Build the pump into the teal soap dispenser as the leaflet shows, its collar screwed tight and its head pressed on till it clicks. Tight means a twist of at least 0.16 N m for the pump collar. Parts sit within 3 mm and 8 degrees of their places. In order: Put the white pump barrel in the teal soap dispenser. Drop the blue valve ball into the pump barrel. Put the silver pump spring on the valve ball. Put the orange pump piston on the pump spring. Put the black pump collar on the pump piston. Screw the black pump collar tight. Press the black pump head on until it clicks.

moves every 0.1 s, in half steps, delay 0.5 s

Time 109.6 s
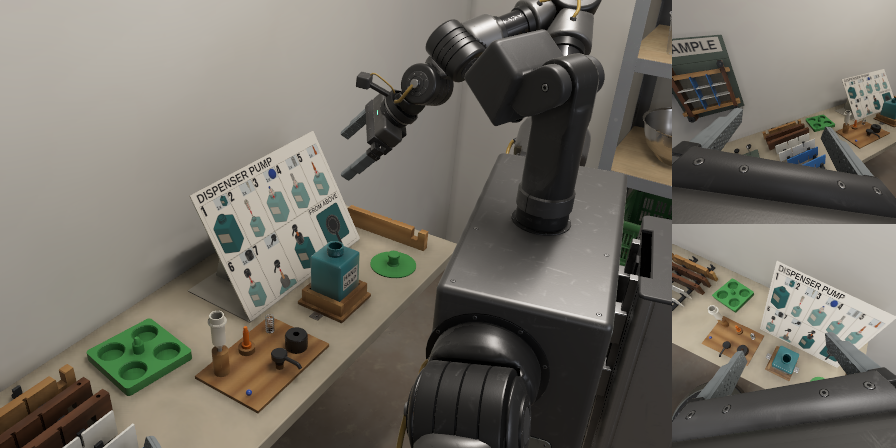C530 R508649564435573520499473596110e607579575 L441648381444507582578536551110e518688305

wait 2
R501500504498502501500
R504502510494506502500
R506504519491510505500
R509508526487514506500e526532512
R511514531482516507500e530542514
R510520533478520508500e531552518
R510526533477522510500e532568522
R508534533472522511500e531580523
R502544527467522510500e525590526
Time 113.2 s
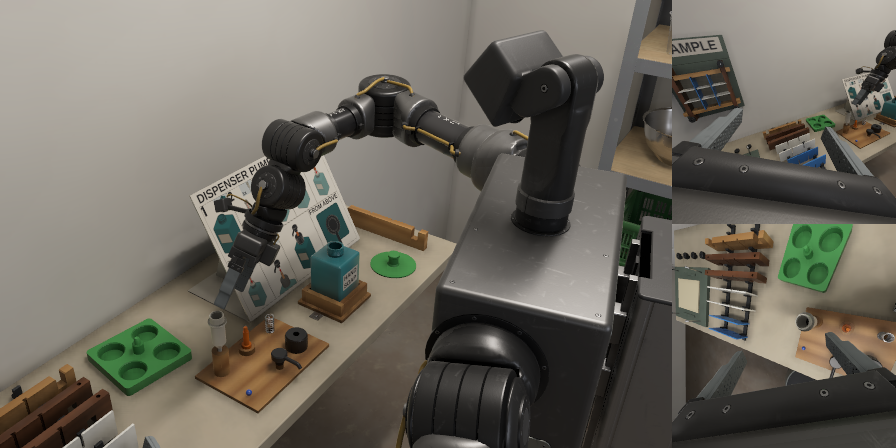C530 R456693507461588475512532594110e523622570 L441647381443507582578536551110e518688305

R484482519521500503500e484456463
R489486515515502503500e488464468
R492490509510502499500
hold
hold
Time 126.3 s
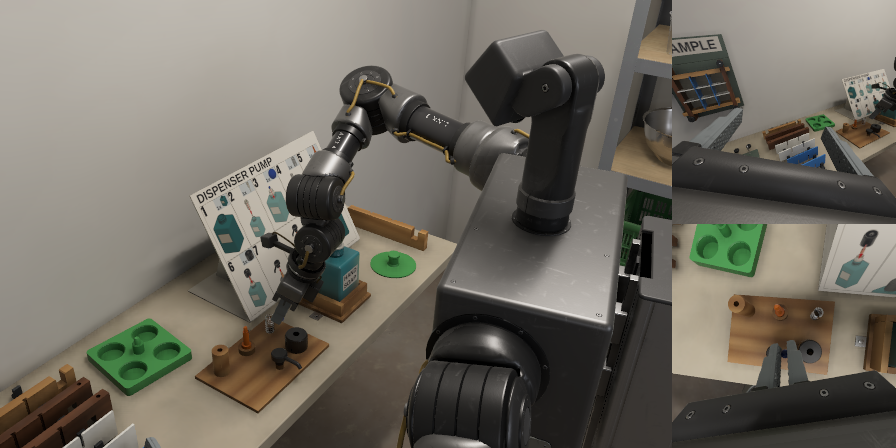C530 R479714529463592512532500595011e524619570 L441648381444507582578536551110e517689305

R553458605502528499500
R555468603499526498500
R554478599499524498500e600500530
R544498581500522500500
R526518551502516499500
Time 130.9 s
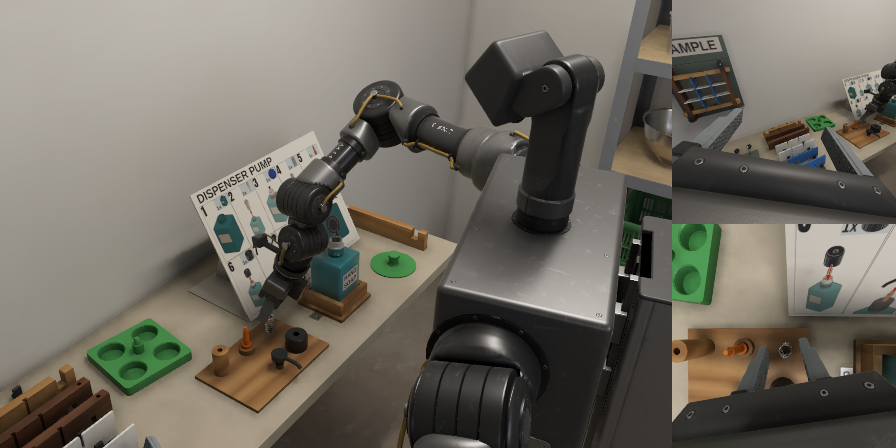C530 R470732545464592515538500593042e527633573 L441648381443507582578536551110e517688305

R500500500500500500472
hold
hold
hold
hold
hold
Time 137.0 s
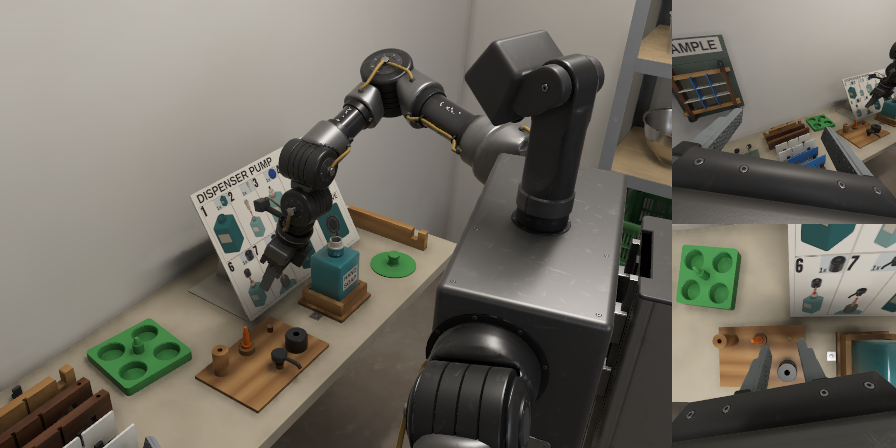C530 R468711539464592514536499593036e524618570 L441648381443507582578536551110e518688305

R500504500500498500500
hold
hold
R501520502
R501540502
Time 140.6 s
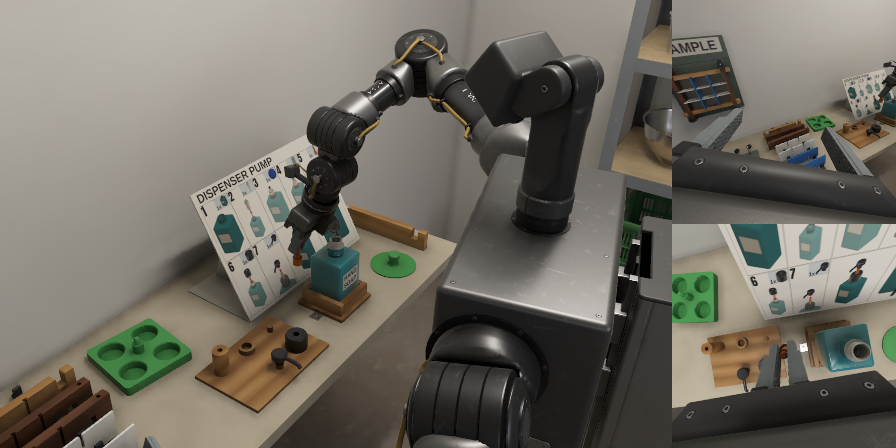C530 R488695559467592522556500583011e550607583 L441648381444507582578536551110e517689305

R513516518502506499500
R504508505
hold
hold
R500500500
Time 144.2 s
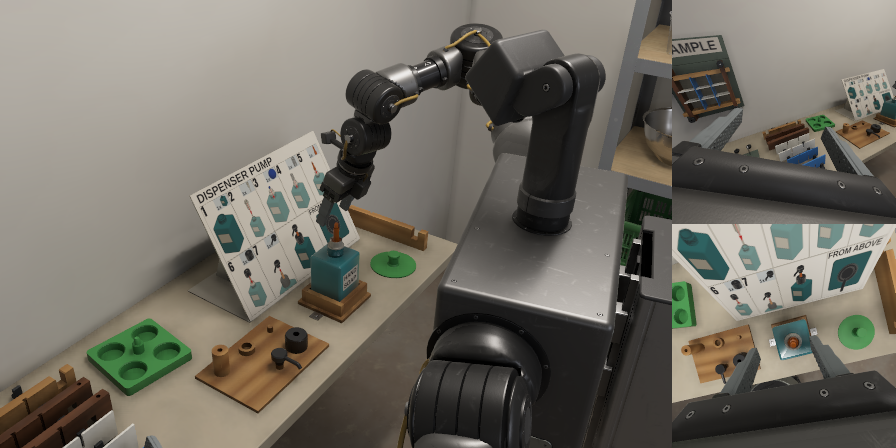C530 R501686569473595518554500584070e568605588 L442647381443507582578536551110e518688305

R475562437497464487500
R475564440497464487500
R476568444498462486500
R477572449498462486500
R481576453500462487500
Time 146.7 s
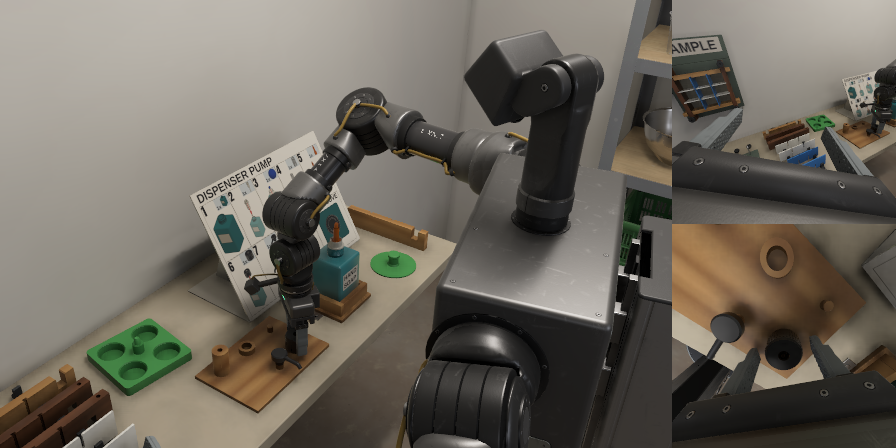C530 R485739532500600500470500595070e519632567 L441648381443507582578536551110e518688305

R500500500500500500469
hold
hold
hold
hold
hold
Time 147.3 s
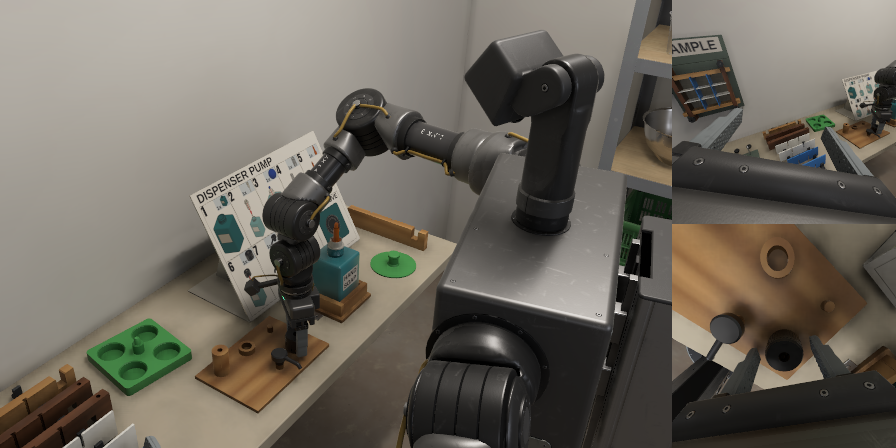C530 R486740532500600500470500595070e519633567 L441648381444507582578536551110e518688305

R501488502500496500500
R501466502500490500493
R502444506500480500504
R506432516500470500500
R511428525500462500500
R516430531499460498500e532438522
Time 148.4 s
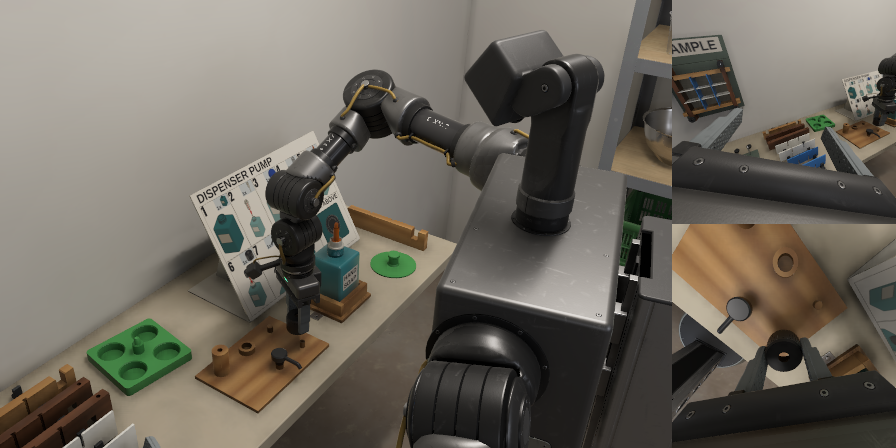C530 R487725536499600500449499586045e525620571 L441648381444507582578536551110e518688305

R521438545500458500500
R522440547500458500500
R522440547502460499500
R523442548502460499500
R523444551502460499500
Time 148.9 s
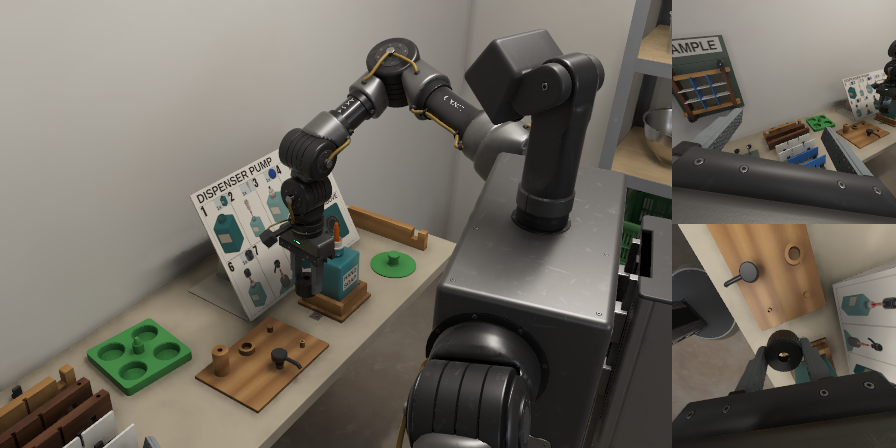C530 R491711544499600500425500566045e534610576 L441648381444507582578536551110e518688305

R524446556500458500500
R526450557500458500500
R528460560500458500500
R530474562502460499500
R526498551502464499500
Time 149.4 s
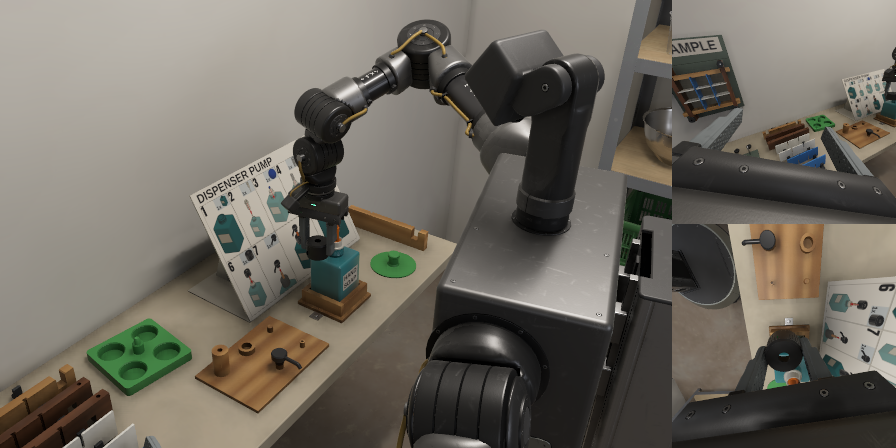C530 R497695557499600500406499533045e550601582 L441648381444507582578536551110e518688305

R516522534502468499500e512506505
R507530518500478500500
R500520506
R500508500500498500500
hold
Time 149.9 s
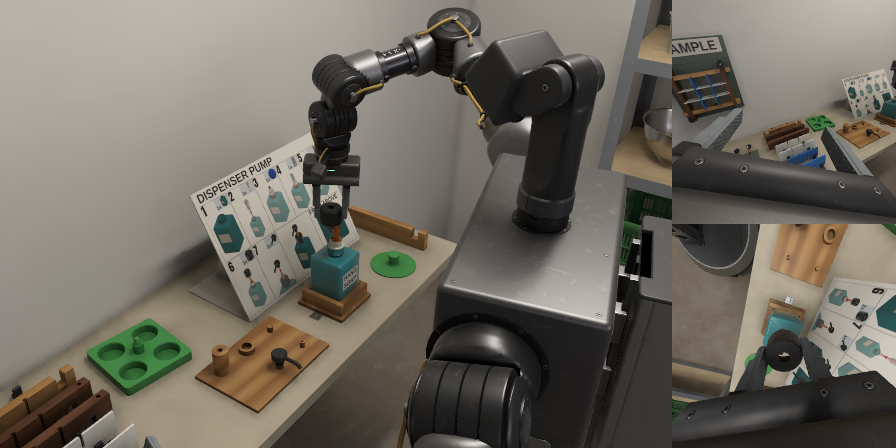C530 R503685570499600500400499502045e560599584 L442648381444507582578536551110e518688305

hold
hold
hold
R499520498
R499538498
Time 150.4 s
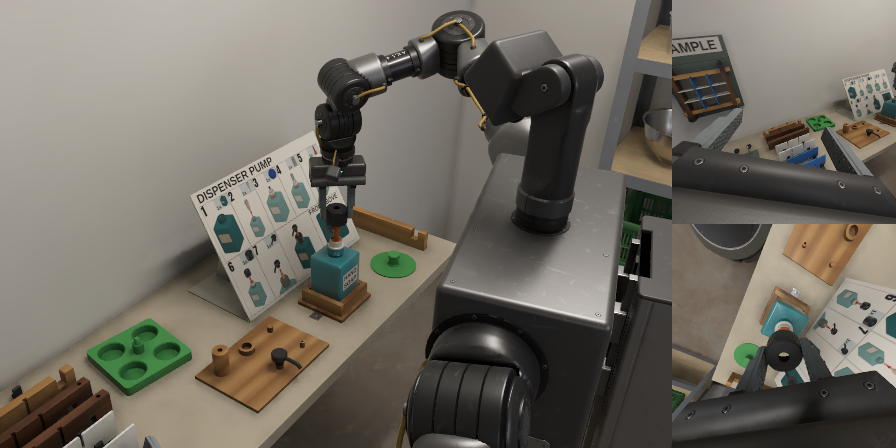C530 R505690574500600500401500486045e562600585 L441648381444507582578536551110e518688305

R500548500
R498540501
R500536500
R500532500
R500530500
R498526501
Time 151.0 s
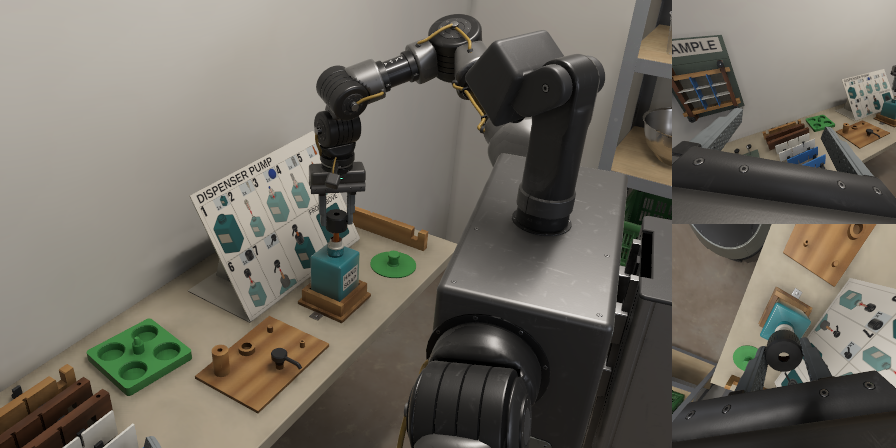C530 R505695574500600500401500486045e560603586 L441648381443507582578536551110e518688305

R498522501e500522506
R499518498e500524506
hold
R500504500
hold
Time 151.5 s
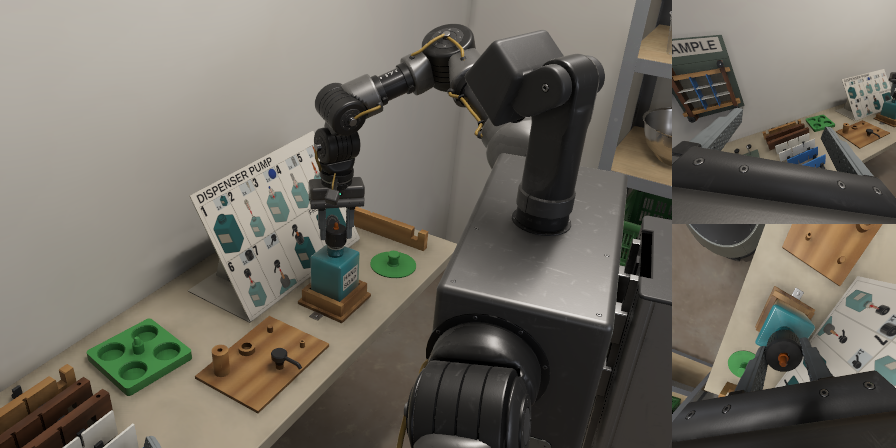C530 R505703574500600500401500486045e558608587 L441648381444507582578536551110e518688305

hold
R500502500500546500500
R500500500500592500500
R500500500500622500500
R500500500500626500500
R500500500500624500500e501506502
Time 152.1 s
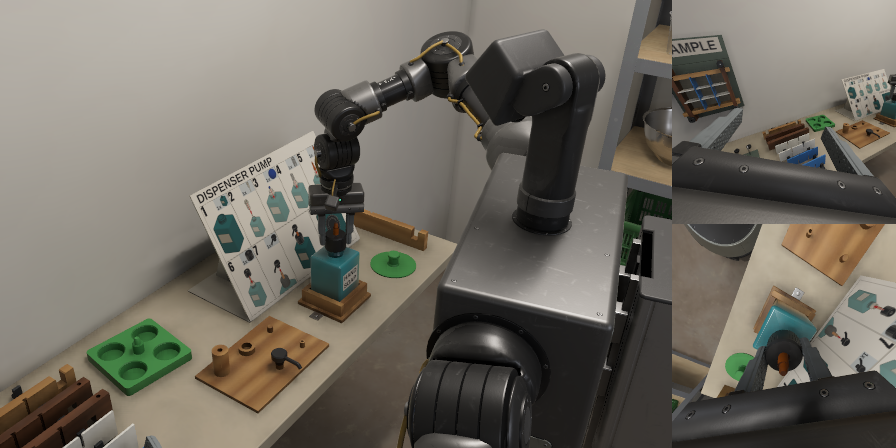C530 R505705574500600500401500486045e558611587 L442648381444507582578536551110e518688305

R500500500500624500500
R500500500500624500500
R500500500500624500500
R500500500500624500500e501506502
R500500500500626500500
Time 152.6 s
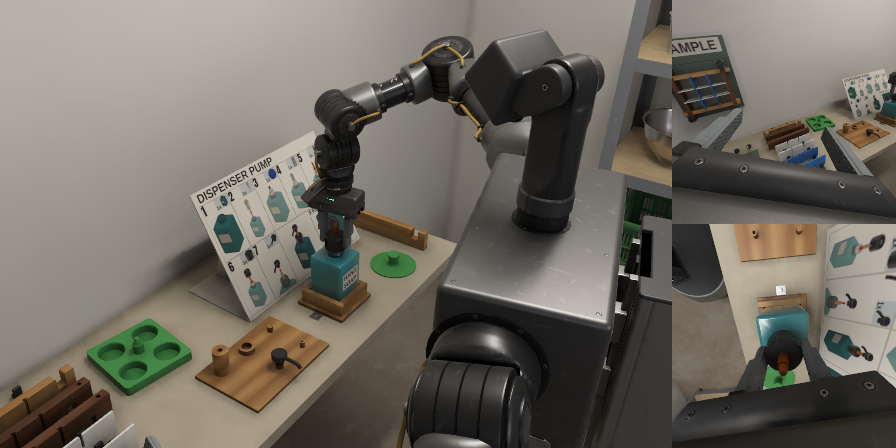C530 R505706574500600500421500562045e559614588 L441648381444507582578536551110e518688305

R500500500500626500500
R500500500500624500500e500500500
R500500500498624501500e497490497
R500500500500624500500
R500502500500626500500
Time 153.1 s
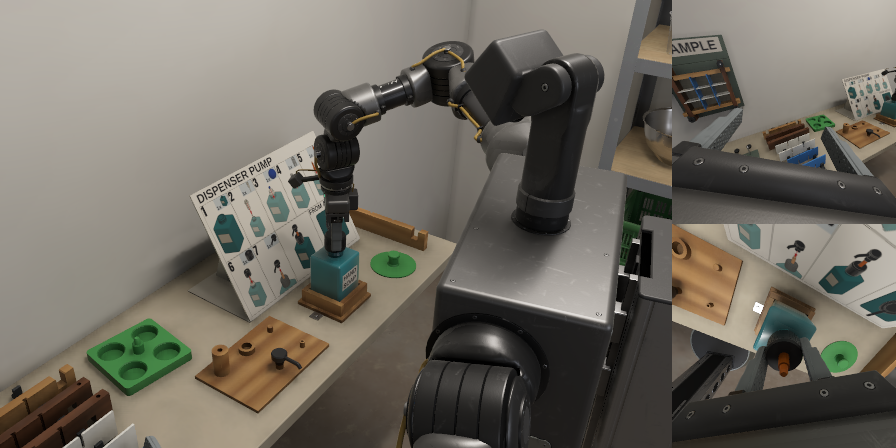C530 R505706574500600500514500599045e559616588 L441648381443507582578536551110e518688305

R500500500500626500500
R500500500500626500500e500498500
R500500500500626500500e499490498
R500500500500624500500
R501500502500624500500e504504502
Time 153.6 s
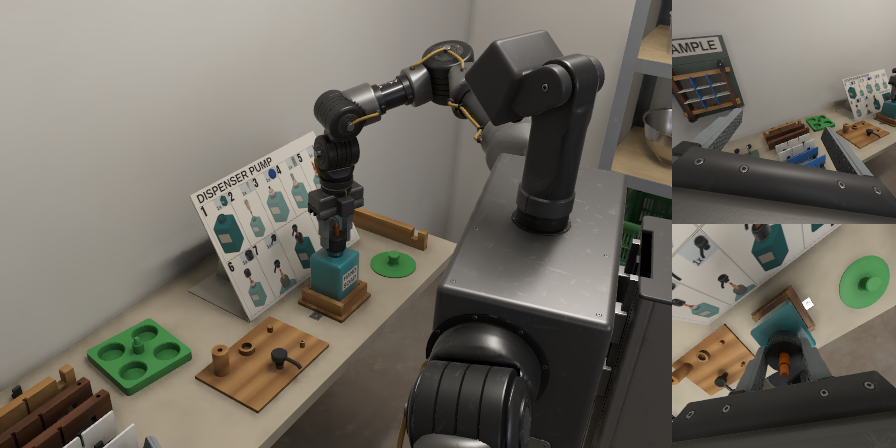C530 R505706574500600500592500538045e559616588 L441648381443507582578536551110e518688305

R501500502500626500500
R500500500500624500500e499494498
R500502500500624500500
R500500500500624500500e499494498
R500500500500624500500
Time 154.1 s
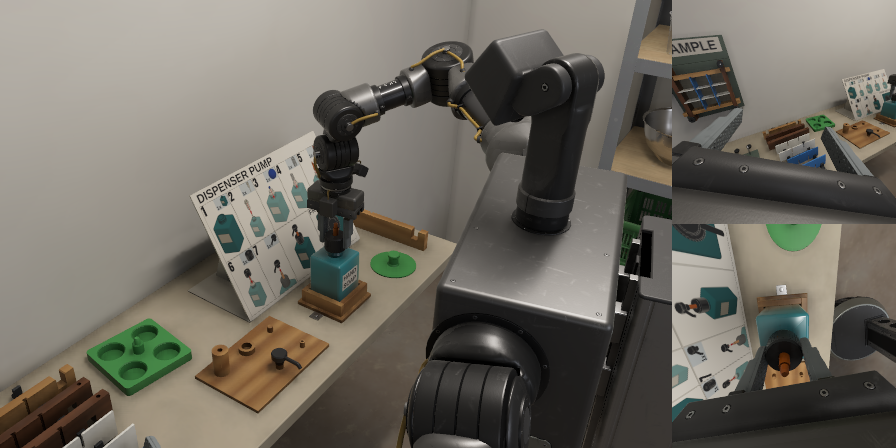C530 R504706574500600500579500439045e559616588 L441648381444507582578536551110e518688305

R500500500500624500500
R500500500500624500500
R502500499500616500500
R502500499500578500500
hold
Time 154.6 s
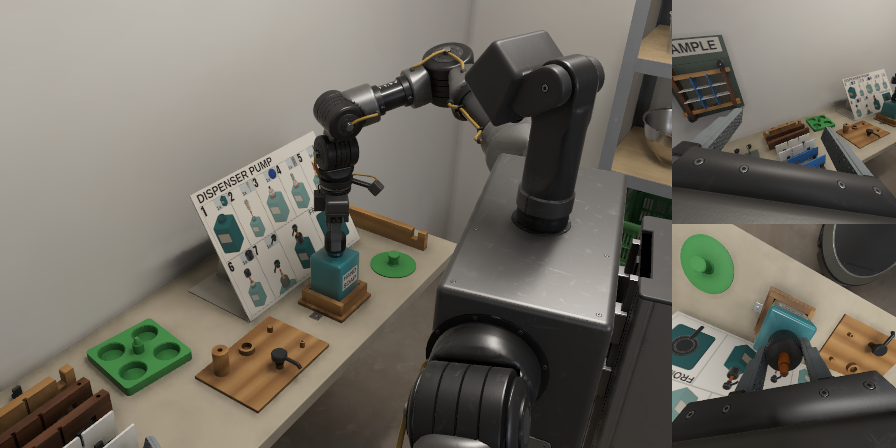C530 R504706574500600499486499401045e559616588 L441648381444507582578536551110e517688305

R500500500500508500500
hold
hold
hold
R500500500500500500511
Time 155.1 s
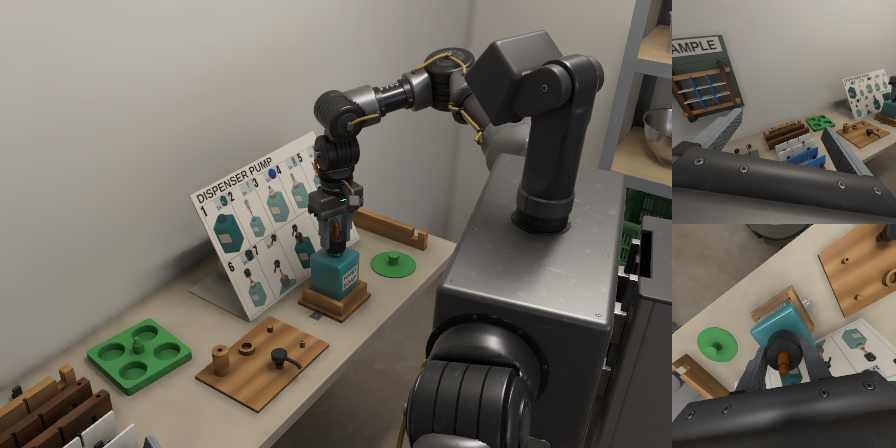C530 R505706574500600500416499445045e560619589 L441648381444507582578536551110e517688305

hold
hold
hold
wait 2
R500500500500474500500
R500500500500430500500e495488497
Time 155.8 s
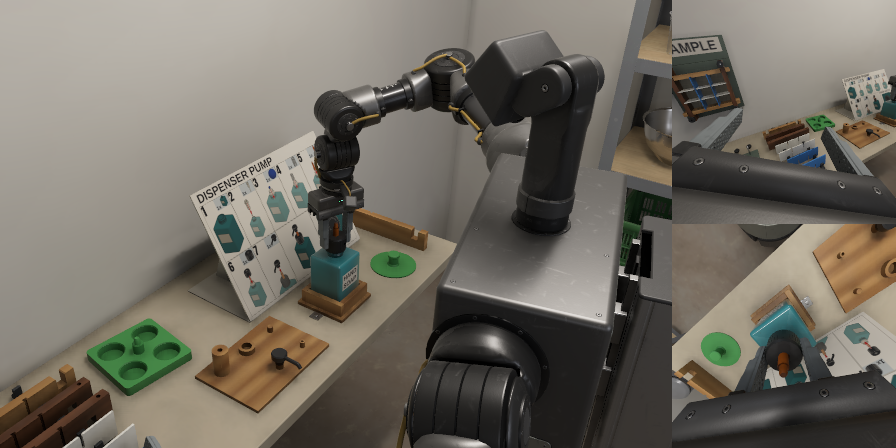C530 R505706574500600500415499447052e560619589 L441648381444507582578536551110e517688305

R500500500500394500500
R500500500500378500500e493482495
R502500499500376500500
R500498500500376500500
R500500500500376500500
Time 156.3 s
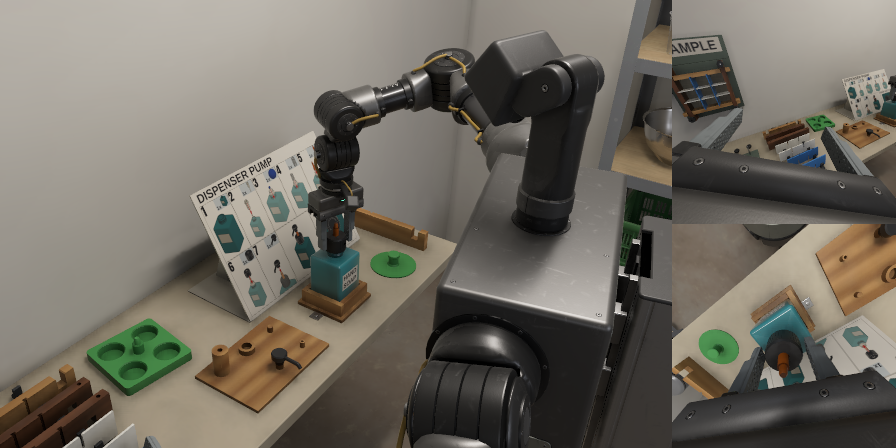C530 R505706574500600500427500432056e560618589 L441648381443507582578536551110e518688305

R500500500500376500500e499488498
R500500500500376500500
R500498500501376502500
R500500500501376502500
R500500500500374500500
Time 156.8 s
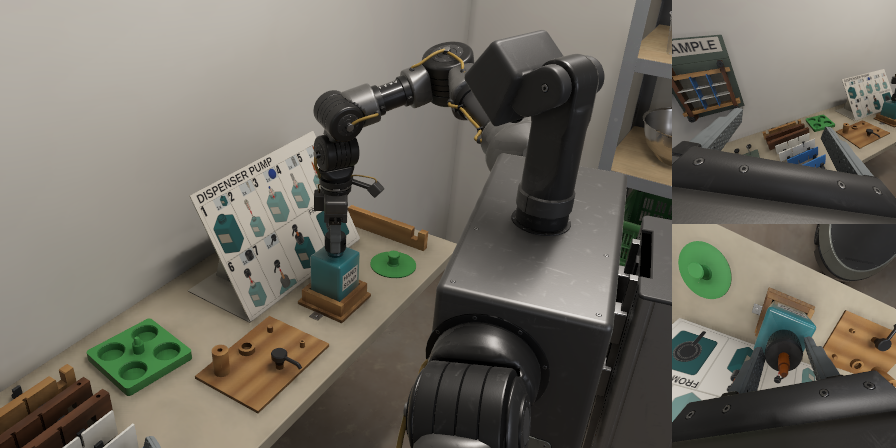C530 R504706574500600499511499401056e559616588 L441648381443507582578536551110e518688305

R500500500500376500500
R500500500500376500500e497488497
R500500500500376500500
R500500500500376500500
R500498500500376500500e497486497
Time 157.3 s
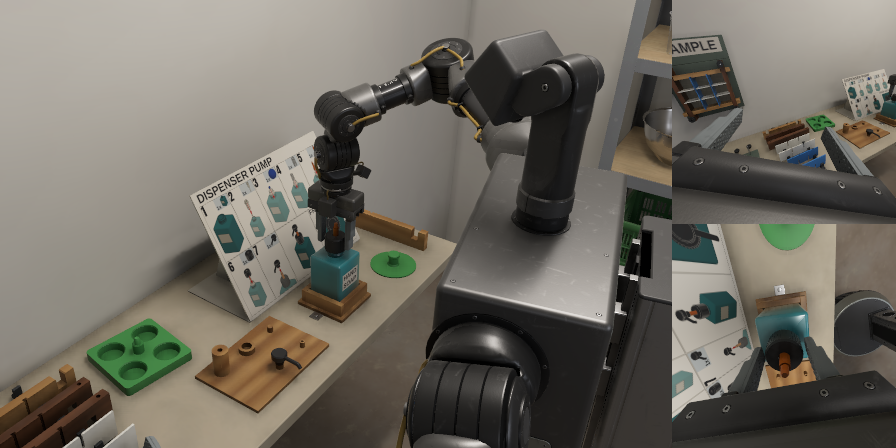C530 R505706574500600500595500470056e559614588 L441648381444507582578536551110e518688305

R500500500500374500500
R500500500500376500500
R500500500500376500500e507510505
R500498500498376501500
R501500502500376500500
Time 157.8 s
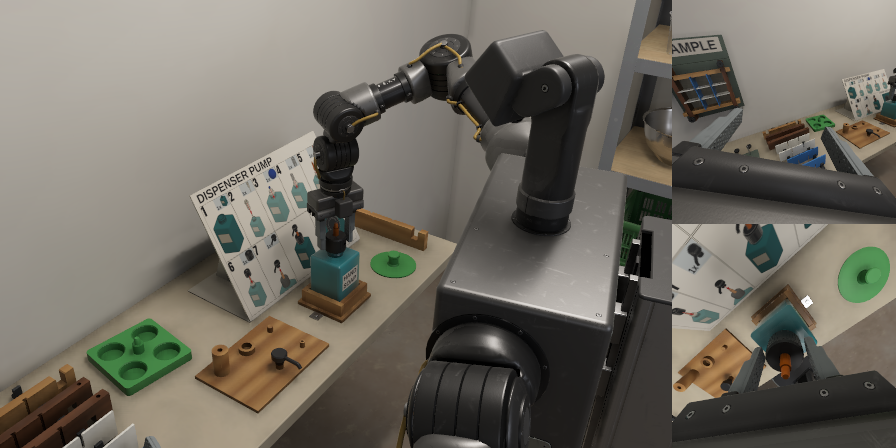C530 R505706574500600500574500567056e558611587 L441648381443507582578536551110e518688305

R500500500500376500500
R500500500500376500500
R502500499500374500500e505508503
R500500500500374500500
R500500500500374500500
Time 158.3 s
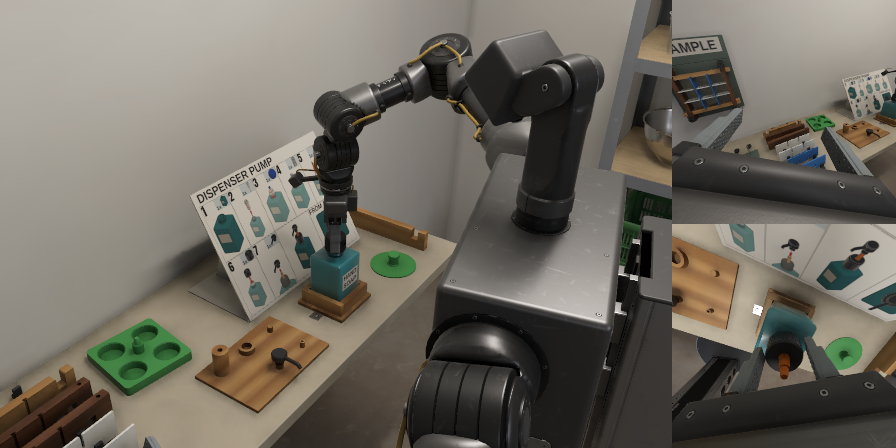C530 R505706574500600500479500598056e558611587 L441648381444507582578536551110e518688305

R500500500500376500500e497488497
R500500500500400500500
R500500500500446500500
hold
hold
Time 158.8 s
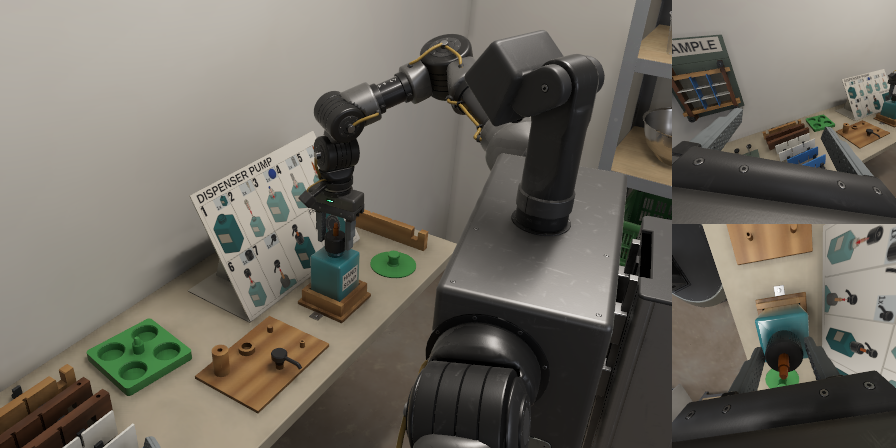C530 R504706574500600500405500531056e558612587 L442648381444507582578536551110e518688305

hold
R500498500500500500482
hold
hold
hold
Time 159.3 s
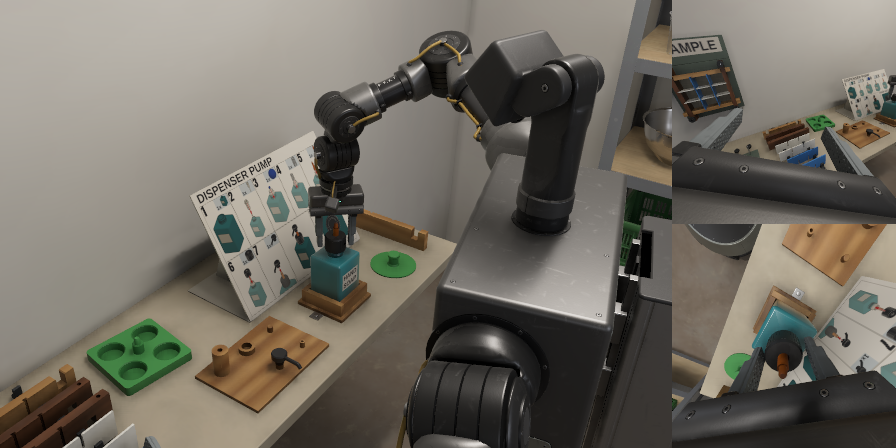C530 R505706574500600500401500486056e558610587 L441648381444507582578536551110e518688305

hold
hold
R500500500500526500500
R500500500500570500504
R500500500500606500500e503510503
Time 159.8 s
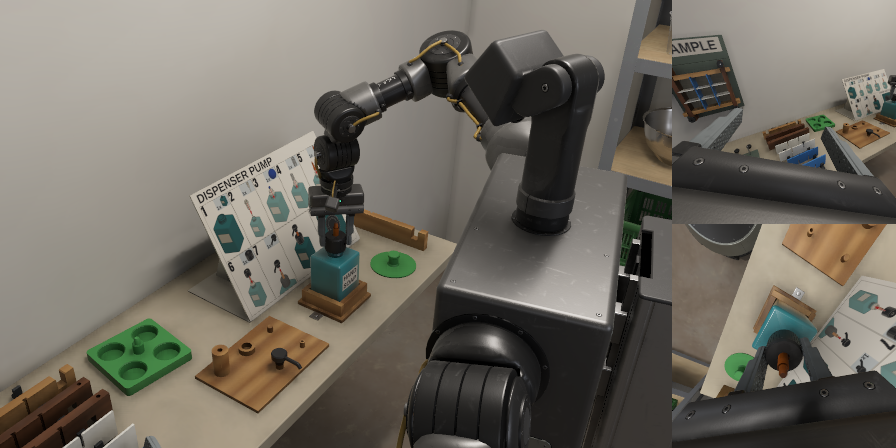C530 R505706574500600500401500486045e558610587 L442648381444507582578536551110e518688305

R500502500500622500500
R500502500500624500500e503510503
R500502500500624500500
R499502498500624500500
R499502498500624500500e501506502
R500502500500624500500
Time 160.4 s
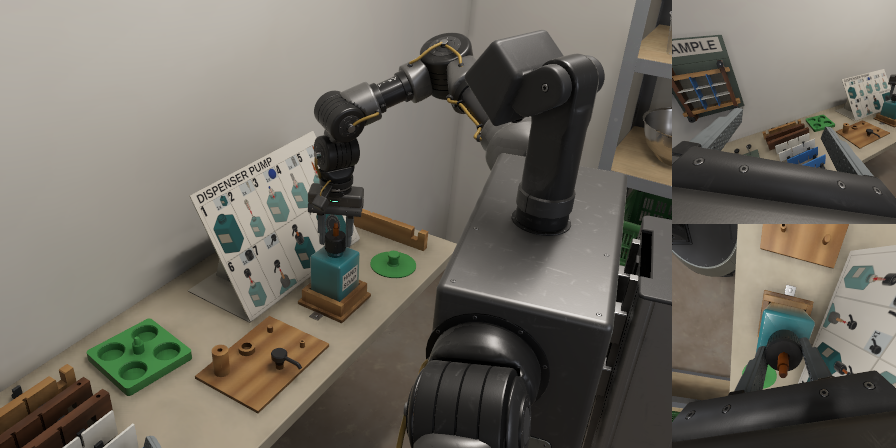C530 R505706574500600500403500524045e558612587 L441648381444507582578536551110e518688305

R500502500500626500500
R500502500500624500500
R498502501500624500500
R498502501500624500500e501506502
R498502501500624500500
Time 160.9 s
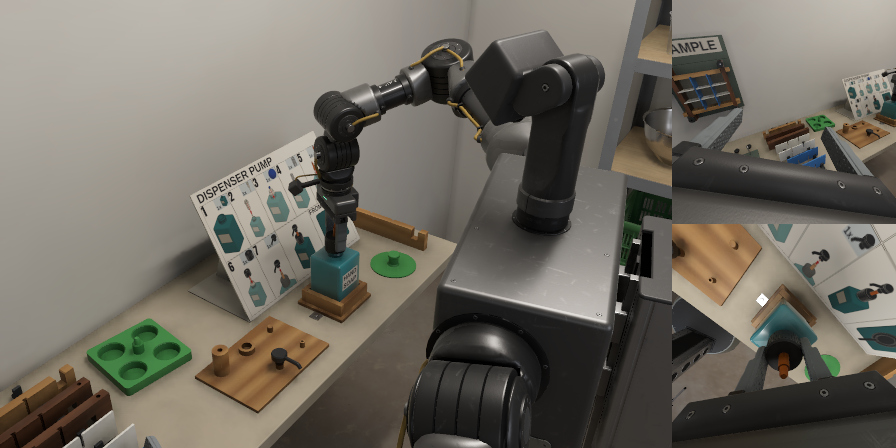C530 R505706574500600500482500598045e559614588 L442648381444507582578536551110e518689305

R500502500500626500500e499492498
R500502500500624500500
R498502501500626500500e500496500
R498502501500624500500
R500502500500624500500
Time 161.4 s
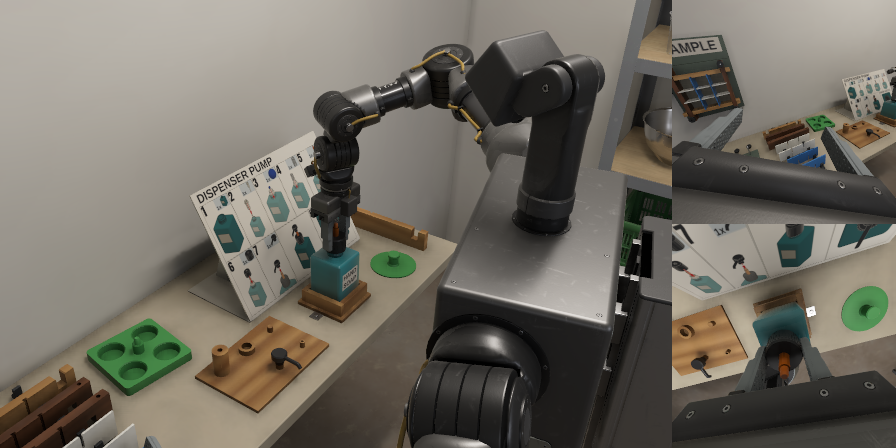C530 R505706574500600500577500564045e559617588 L442648381443507582578536551110e517689305

R500502500500626500500e499494498
R500502500500626500500
R500502500500624500500
R500502500500624500500e501508502
R500502500500624500500
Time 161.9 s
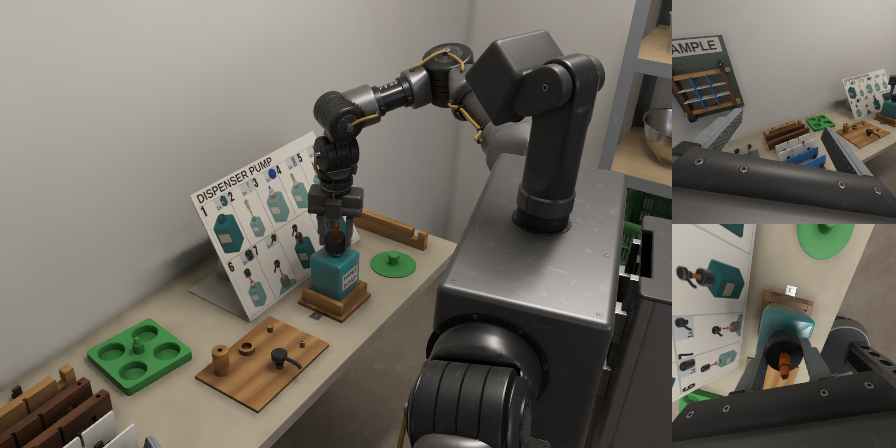C530 R505707574500600500594500467045e560617589 L442648381443507582578536551110e518688305

R500502500500626500500e499490498
R500502500500626500500
R500502500500624500500e499494498
R500502500500624500500
R500500500500598500500e504526505
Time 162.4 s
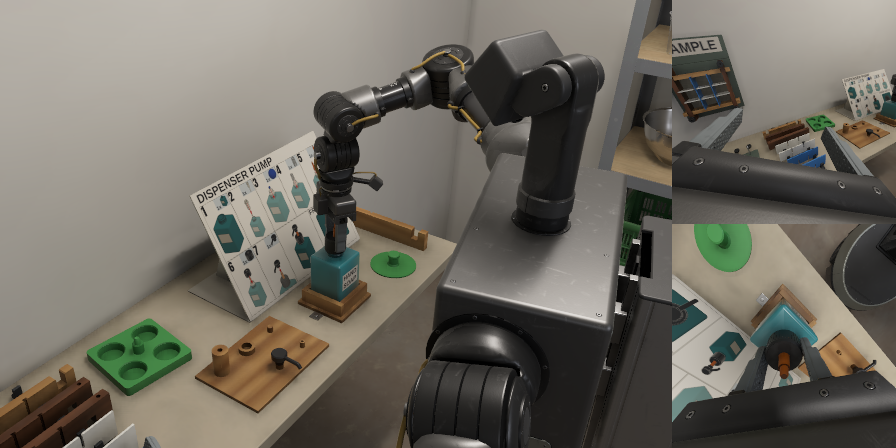C530 R504707574500600500528500404045e560617589 L441648381444507582578536551110e518688305

R500500500500554500500
R500500500500518500500
hold
hold
R500500500500500500511
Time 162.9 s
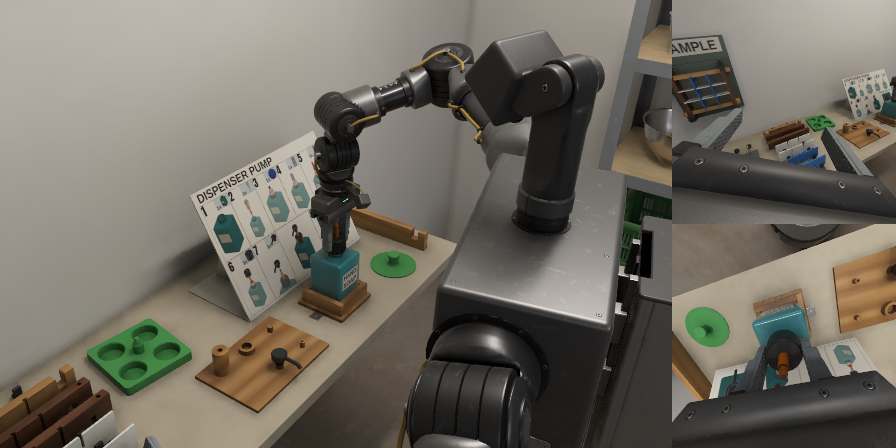C530 R505707574500600500424500435045e560618589 L442648381444507582578536551110e517688305

hold
hold
hold
R500500500500492500500
R500500500500454500500e497480497
